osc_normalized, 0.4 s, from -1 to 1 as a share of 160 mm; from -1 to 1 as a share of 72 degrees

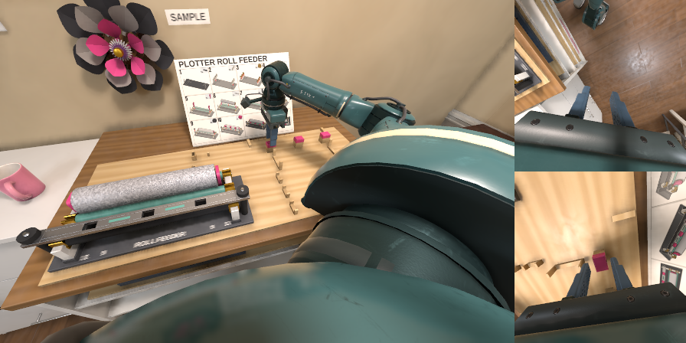R 437 -476 913, 0 0 -100, 86 -51 0, 37. L 332 329 1047, 0 0 -100, -34 94 0, 37. Base. Head -45 45. Camera 87 -57 1294, 50 -50 -71, -71 -71 0

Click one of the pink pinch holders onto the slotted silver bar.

[0.000, 0.000, -0.086, 0.000, 0.000, 0.007, 0.32, 0.000, 0.000, 0.000, 0.000, 0.000, 0.000, 0.32, 0.000, 0.000, 0.000, 0.000, 0.000]
